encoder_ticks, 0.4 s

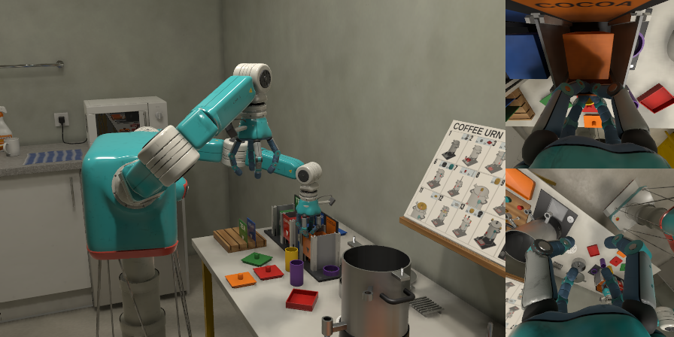R joints 110 99 -69 111 125 -114 -45, 312 -392 477, 0 0 -100, 0 100 0, 60, tips 0 -37 123, 36 0 123, 0 36 123, -36 0 123. L joints 84 14 -77 44 -93 83 11, 568 56 126, -1 2 -100, 81 -58 -2, 1, tips 0 7 121, 7 0 122, 0 -7 123, -7 0 122. Torso joints 453. Base. Camera 105 -1593 784, 16 96 -24, 98 -17 -2
3301,3170,1264,3314,3467,752,1532,60,0,-37,123,36,0,123,0,36,123,-36,0,123,3006,2202,1171,2552,987,2989,2171,1,0,7,121,7,0,122,0,-7,123,-7,0,122,453,0,0,2048

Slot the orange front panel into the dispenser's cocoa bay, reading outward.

3302,3170,1265,3314,3467,751,1532,60,0,-37,124,37,0,123,0,37,123,-36,0,123,3007,2205,1171,2558,988,2991,2176,8,0,11,122,11,0,123,0,-11,123,-11,0,123,453,0,0,2048
